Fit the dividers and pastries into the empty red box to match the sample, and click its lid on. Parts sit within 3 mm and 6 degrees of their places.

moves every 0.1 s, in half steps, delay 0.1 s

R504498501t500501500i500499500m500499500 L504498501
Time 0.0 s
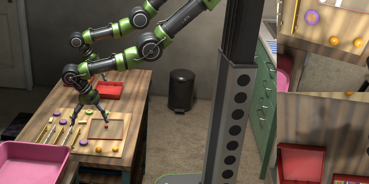C527 R443714715500600500401500490126t500425646i512574647m488574647e507627721 L454714605500600500600500510126t500575645i512426647m488426647e518627611

R486496499498502510500t500509500i500491500m500491500 L499500494499498506500
R458492494497502524500t500512500i500488500m500488500 L490504481498496518500
R433474495495516538500t500511500i500489500m500489500 L481508465497494532500
R423448497492534545500t500510499i500490499m500490499 L475508449494490546500
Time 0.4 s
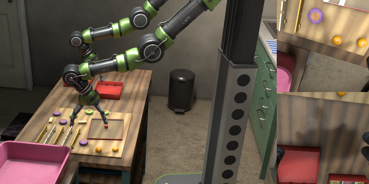C527 R438713714492600499401492491112t500435646i512563647m488563647e507628721 L453714603494600499599506511126t500575645i512426647m488426647e519629611

R429430506488556544500t500511500i500489500m500489500 L474496436491488555500
R441422515483572539500t500511500i500489500m500489500 L478482427488486563500
R473426529479584528500t500512500i500488500m500488500 L485460425486484569500
R509436541475588513500t500511500i500489500m500489500 L495442425484484568500
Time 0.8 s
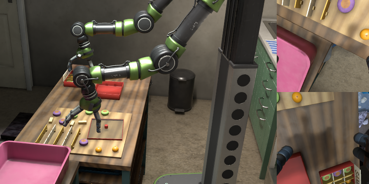C527 R426702715468595500408469525086t500448646i512551647m488551647e513633724 L447714592463593493591537517126t500575645i512426647m488426647e533640609

R542450551471590500500t500511500i500489500m500489500 L506422430483486566500
R561462557469590491500t500511500i500488500m500488500 L517410436482486561500
R574474562470590487500t500501500i500499500m500499500 L527404445483488556500
R583482566473590484500t500510498i500492499m500492499 L532402452484488552500
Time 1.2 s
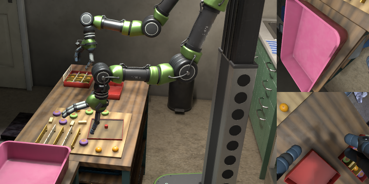C527 R432693724468595502435476573060t500461646i512538647m488538647e524641730 L447700580433572481569570519126t500575645i512426647m488426647e553649610

R595490569474590480500t500504500i500496500m500496500 L536400459485490548500
R603496571476590478500t500505500i500495500m500495500 L541398464486490544500
R610500575481590477500t500510499i500492499m500492499 L544398469485490540500
R614500575483590478500t500521494i500484496m500484496 L547398474485490538500
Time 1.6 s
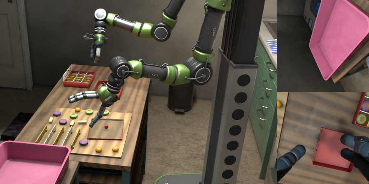C527 R448692736480598502481494598050t500466645i512533647m488533647e538648734 L452683572417549472546587516126t500575645i512426647m488426647e569653613

R614500574486592478500t500499500i500501500m500501500 L551398477486490536500
R611500571490594481500i500505501m500505501 L552398481486492534500
R603502569491594484500 L553400485487492532500
R597502568495594487500 L552402487487492532500
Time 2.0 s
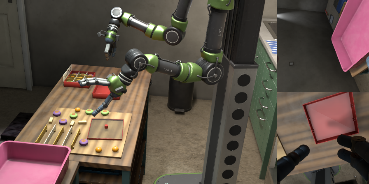C527 R465692747491600501528501596040t500472644i512529646m488529646e555653734 L459667569412531465529595511126t500575645i512426647m488426647e582655617

R591502568496594489500 L552406489487492530500
R586502571498594491500 L551412493488494526500
R580504572499592496500 L546422494489494522500
R575506575500586498500 L542432497492496519500
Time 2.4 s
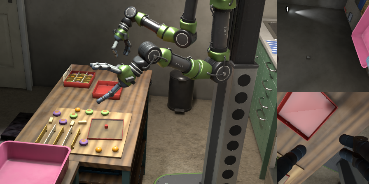C527 R483693760499600500579501561048t500467645i512532646m488532646e569654729 L469648566409511459510599504126t500575645i512426647m488426647e591654621

R567512567500572498500 L533442499492496517500
R553516555500554498500 L527454500493498513500
R535516537502534498500 L518468500496498509500
hold
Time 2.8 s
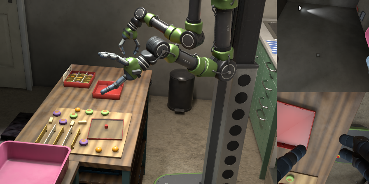C527 R494695771500600499597500524048t500467645i512532646m488532646e577654724 L474639566410501457501600500126t500575645i512426647m488426647e596653624

R506504508
L502498498
R502500500500500500500
hold
hold
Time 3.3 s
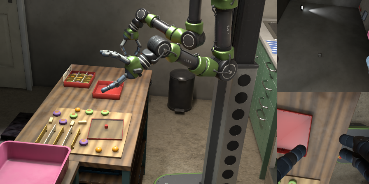C527 R495696773500600500598500519048t500467645i512532646m488532646e579654723 L475637566410500457500600500126t500575645i512426647m488426647e597653624

hold
R504498501 L504498499
L506498499
hold
R504498499 L504498501
hold
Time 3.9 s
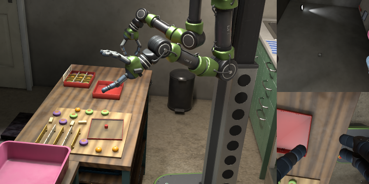C527 R495696773500600500598500519048t500467645i512532646m488532646e579654723 L475637566410500457500600500126t500575645i512426647m488426647e598653624

hold
hold
B500501501
B502506510
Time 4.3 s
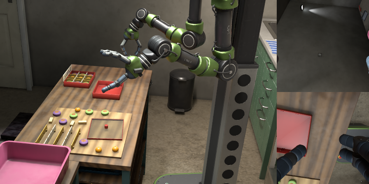C527 R495696773500600500598500519048t500467645i512532646m488532646e579654723 L475637566410500457499600500126t500575645i512426647m488426647e598653624

B504514524
B507523540
B509531553
B510538562
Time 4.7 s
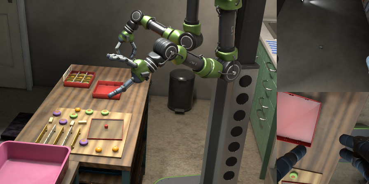C527 R486696757500600499596500528048t500467645i512532646m488532646e575654716 L484637550414499449499600499126t500575645i512426647m488426647e600653619

B511541568
B511541570
B510539567
B509535559
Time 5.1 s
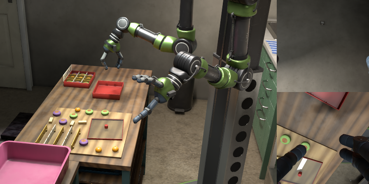C527 R469695713501600500588499547048t500467645i512532646m488532646e565654693 L509638509426500432500600500126t500575645i512426647m488426647e609653603

B507529549
B505520535
B503511519
hold
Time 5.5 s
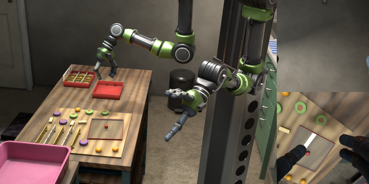C527 R465695686500600501582499557048t500467645i512532646m488532646e561654674 L530638489435500424499600500126t500575645i512426647m488426647e618653593

hold
hold
hold
hold
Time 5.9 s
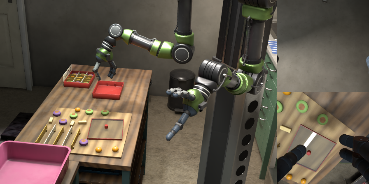C527 R464696685501600500581500558048t500467645i512532646m488532646e560654673 L531637489436499423500600500126t500575645i512426647m488426647e618653592

hold
hold
hold
hold
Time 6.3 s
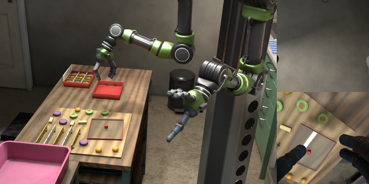C527 R464695684500600500581500558048t500467645i512532646m488532646e561654673 L531637488436500423500600500126t500575645i512426647m488426647e618653592

hold
R502502502 L502502502
R502512500e500512500 L502512500e500512500
R502526498e500528500 L502528498e500528500
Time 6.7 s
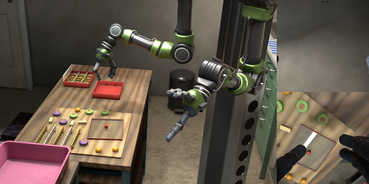C527 R464696685500600500581500558048t500467645i512532646m488532646e561654673 L531637488436500423500600500126t500575645i512426647m488426647e618653592

R502542498e500544500 L504542499e500544500
R502556500e502552500 L504556501e502550502
R502562502e502554500 L502560502e503552503
R502560502e502552500 L502558502e502552502
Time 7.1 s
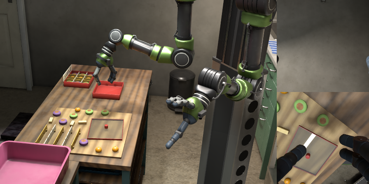C527 R464704684500600500581500558048t500467645i512532646m488532646e561660673 L531645488436500423500600500126t500575645i512426647m488426647e618659592

R502554500e500552500 L502554500e500552500
R502550500e500552500 L504552501e500552500
R502552500e500552500 L504554501e500552500
R502550500e500552500 L502552500e500552500
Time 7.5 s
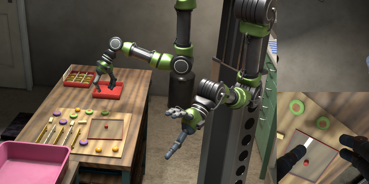C527 R464713684500600500581500558048t500467645i512532646m488532646e561669673 L531655488436500423500600500126t500575645i512426647m488426647e619668592

R502550500e500552500 L502548500e500552500
R502548500e500552500 L502548500e498552498
R502550500e500552500 L502550502e500552500
R502550500e500552500 L502550500e500552500
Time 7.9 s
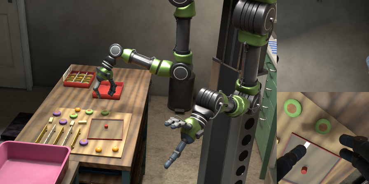C527 R464722684500600500581500558048t500467645i512532646m488532646e561678673 L531664488436500423500600500126t500575645i512426647m488426647e619677592

R502544500e500552500 L502544500e498552498
R502532500e498546500 L502532500e497548495
hold
hold
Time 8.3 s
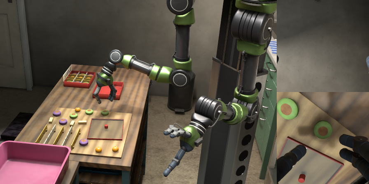C527 R464729684500600500581500558048t500467645i512532646m488532646e561687673 L531671488436500423500600500126t500575645i512426647m488426647e618686592

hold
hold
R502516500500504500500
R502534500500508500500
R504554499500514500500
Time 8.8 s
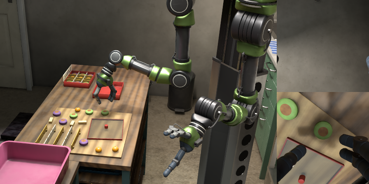C527 R464730684500600500582500558048t500467645i512532646m488532646e561688673 L531671488436499423500600500126t500575645i512426647m488426647e618687592

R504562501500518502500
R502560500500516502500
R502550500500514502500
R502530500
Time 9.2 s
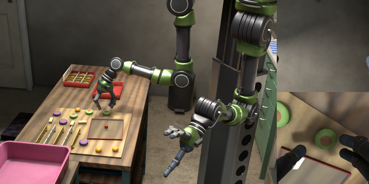C527 R464740684500600500586500550048t500467645i512532646m488532646e563688673 L531671488436500423500600500126t500575645i512426647m488426647e618687592

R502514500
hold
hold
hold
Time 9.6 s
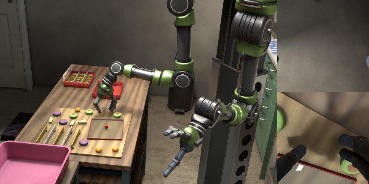C527 R464744684500600500588500547048t500467645i512532646m488532646e564688673 L531671488436500423500600500126t500575645i512426647m488426647e618687592

hold
R520488494500480500500
R540476489500456500500
R559476483500432500500
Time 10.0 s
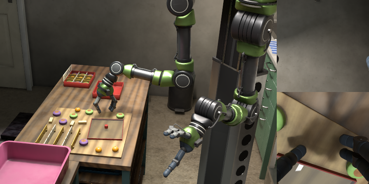C527 R465744684500600500587500549048t500467645i512532646m488532646e564688673 L531671488436500423500600500126t500575645i512426647m488426647e618687592

R568482479500416500500 L504498501
R573494476500406500500
R573502476500404500500
R567510478498416500500
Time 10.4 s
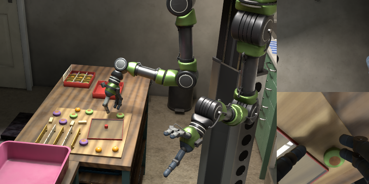C527 R475740680500600501557500582048t500467645i512532646m488532646e568687671 L531671488436499423500600500126t500575645i512426647m488426647e618687592

R555518482498436500500
R536516488498460498500
hold
R506502499
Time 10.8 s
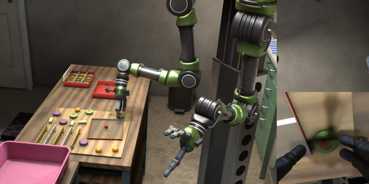C527 R485743677499600500519500598048t500467645i512532646m488532646e571687670 L531671488436500423500600500126t500575645i512426647m488426647e618687592

hold
hold
R496492507
R493488511
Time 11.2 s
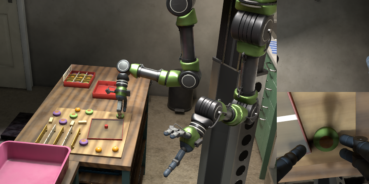C527 R486743677500600500516500599048t500467645i512532646m488532646e571687670 L531671488436500423500600500126t500575645i512426647m488426647e618687592

R493488511
hold
hold
hold
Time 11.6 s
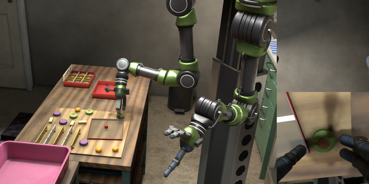C527 R485742678500600500516500599048t500467645i512532646m488532646e570687670 L531671488436500423500600500126t500575645i512426647m488426647e618687592

hold
R502504500
R500508500
R500512500
R500514500
R502514500
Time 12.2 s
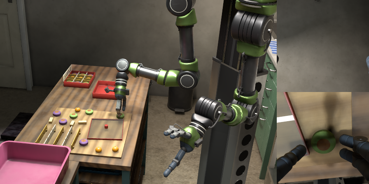C527 R484743678500600500516500599048t500467645i512532646m488532646e570687670 L531671488436500423500600500126t500575645i512426647m488426647e618687592

R502514500
R502514500
R502514500
R502514500
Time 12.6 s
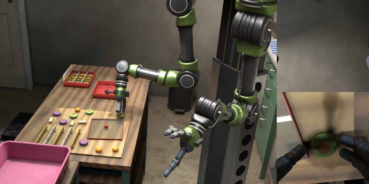C527 R484745678500600500516500599048t500467645i512532646m488532646e569687670 L531671488436500423500600500126t500575645i512426647m488426647e618687592

R502498500
Rt500499501
hold
hold
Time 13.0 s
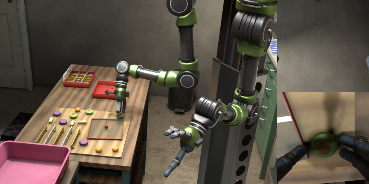C527 R484745678500600500516500599048t500467645i512532646m488532646e570687670 L531671488436500423500600500126t500575645i512426647m488426647e618687592

hold
hold
R502494500
R502488500
R502484500
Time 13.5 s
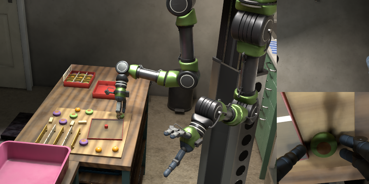C527 R484745678500600500516500599049t500466646i512532646m488532646e570687670 L531671488436500423500600500126t500575645i512426647m488426647e618687592

R502482500
R502484500
R502486500
hold
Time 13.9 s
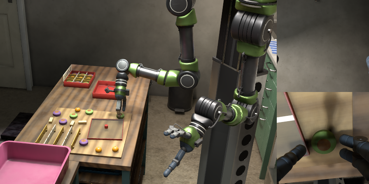C527 R485742678500600500516500599049t500466646i512532646m488532646e570687670 L531671488436500423500600500126t500575645i512426647m488426647e618687592

hold
R500498502
hold
hold
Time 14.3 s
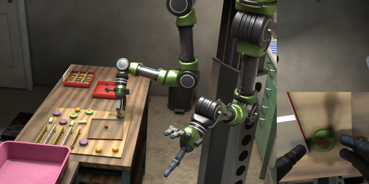C527 R485741678500600500516500599049t500466646i512532646m488532646e570687670 L531671488436500423500600500126t500575645i512426647m488426647e618687592

hold
R502502500
R502506500
R502510500
R502514500
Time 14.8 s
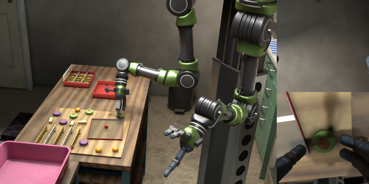C527 R484742678500600500516500599049t500466646i512532646m488532646e570687670 L531671488436500423500600500126t500575645i512426647m488426647e618687592

R502514502
R502514502
R500514502
R500514500
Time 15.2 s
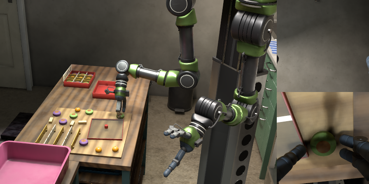C527 R485744678500600500516500599049t500466646i512532646m488532646e570687670 L531671488436500423500600500126t500575645i512426647m488426647e618687592

R500514500
R502498500
hold
hold
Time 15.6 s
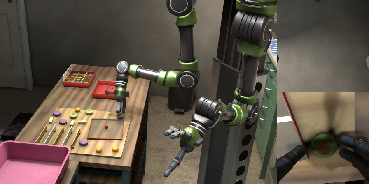C527 R484745678500600499516501599048t500467646i512532646m488532646e569687670 L531671488436499423499600500126t500575645i512426647m488426647e618687592

hold
hold
hold
R502500500
R502504500
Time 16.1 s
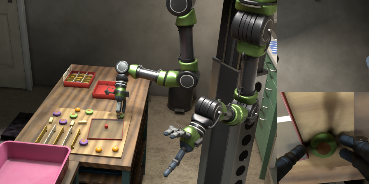C527 R484745678500600500516500599049t500466646i512532646m488532646e569687670 L531671488436500423500600500126t500575645i512426647m488426647e618687592

R502508500
R502500500
hold
hold
hold
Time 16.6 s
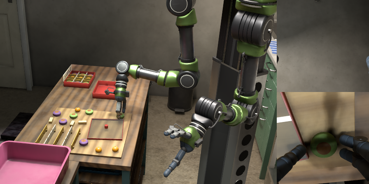C527 R484745678500600500516500599049t500466646i512532646m488532646e570687670 L531671488436500423500600500126t500575645i512426647m488426647e618687592

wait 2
R502494500
R502486500
R502482500
R502480502
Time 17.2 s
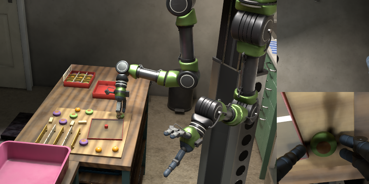C527 R485745678500600500516500599049t500466646i512532646m488532646e570687670 L531671488436500423500600500126t500575645i512426647m488426647e618687592

R502484502
R502488500
R500492500
hold
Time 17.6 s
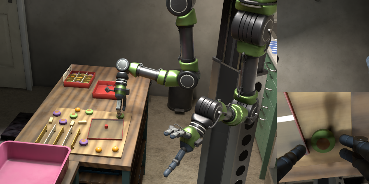C527 R485742678500600500516500599049t500466646i512532646m488532646e570687670 L531671488436500423500600500126t500575645i512426647m488426647e618687592

hold
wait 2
R502504500
R502508500
R502512500
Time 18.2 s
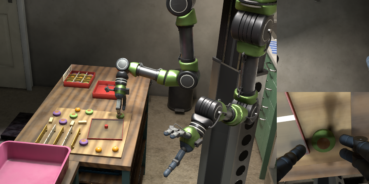C527 R484742678500600500516500599049t500466646i512532646m488532646e570687670 L531671488436500423500600500126t500575645i512426647m488426647e618687592

R502514502
R502514502
R502514500
R500514500
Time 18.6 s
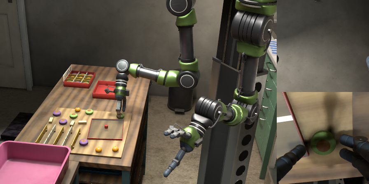C527 R485744678500600500516500599049t500466646i512532646m488532646e570687670 L531671488436500423500600500126t500575645i512426647m488426647e618687592

R500514500
R502514500
R502498500
R502498502
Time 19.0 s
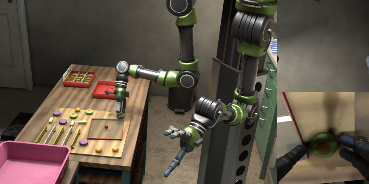C527 R484745678500600499516501599048t500467645i512532646m488532646e569687670 L531671488436499423499600500126t500575645i512426647m488426647e618687592

hold
hold
hold
hold
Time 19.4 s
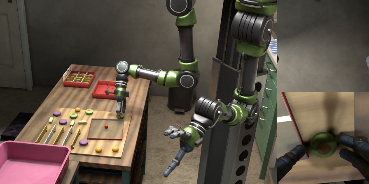C527 R484745678500600500516500599049t500466646i512532646m488532646e570687670 L531671488436500423500600500126t500575645i512426647m488426647e618687592

R502494500
R502488500
R502482500
R502480500
R502484500
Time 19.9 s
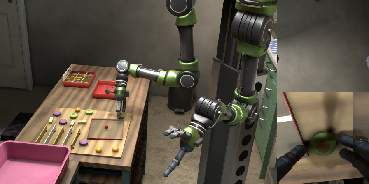C527 R485744678500600500516500599049t500466646i512532646m488532646e570687670 L531671488436500423500600500126t500575645i512426647m488426647e618687592

R502488500
hold
R500494502
hold
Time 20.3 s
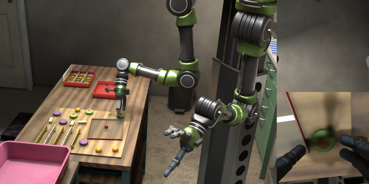C527 R485742678500600500516500599049t500466646i512532646m488532646e570687670 L531671488436500423500600500126t500575645i512426647m488426647e618687592

hold
R502500500
R502500500
R502502500
R502506500
R500512500
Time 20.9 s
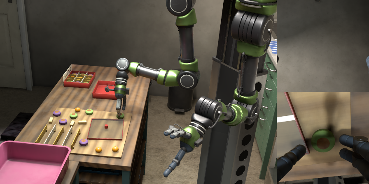C527 R485741678500600500516500599049t500466646i512532646m488532646e570687670 L531671488436500423500600500126t500575645i512426647m488426647e618687592

R500514500
R500514500
R502514500
R502514500
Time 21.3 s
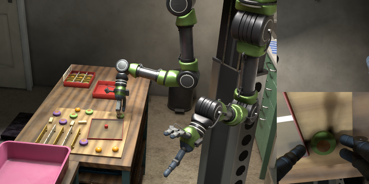C527 R484744678500600500516500599049t500466646i512532646m488532646e569687670 L531671488436500423500600500126t500575645i512426647m488426647e618687592

R502512500
R502512500
R502500500
hold
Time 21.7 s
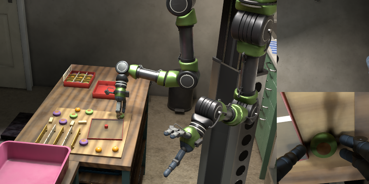C527 R484745678500600500516500599049t500466646i512532646m488532646e569687670 L531671488436500423500600500126t500575645i512426647m488426647e618687592

hold
hold
hold
hold
